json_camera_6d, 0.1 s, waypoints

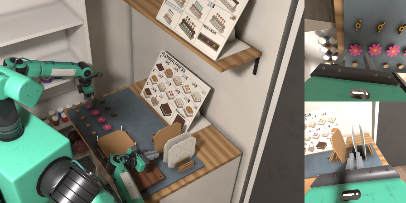R 14 238 1668, 80 -14 58, 55 56 -62, 8. L -354 -3 2043, 0 77 64, 45 57 -69, 55. Base. Camera 1366, 0 -77 -64
{"right": {"position": [0.014, 0.238, 1.668], "rotation": [0.238, -0.816, -0.526, 0.547, 0.561, -0.621], "gripper": 0.008}, "left": {"position": [-0.354, -0.003, 2.043], "rotation": [0.894, -0.285, 0.346, 0.449, 0.570, -0.689], "gripper": 0.055}, "base": [0.000, 0.000, 0.000]}

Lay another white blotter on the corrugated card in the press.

{"right": {"position": [0.022, 0.238, 1.676], "rotation": [0.223, -0.830, -0.511, 0.554, 0.539, -0.634], "gripper": 0.009}, "left": {"position": [-0.355, -0.002, 2.042], "rotation": [0.895, -0.288, 0.340, 0.446, 0.570, -0.691], "gripper": 0.055}, "base": [0.000, 0.000, 0.000]}
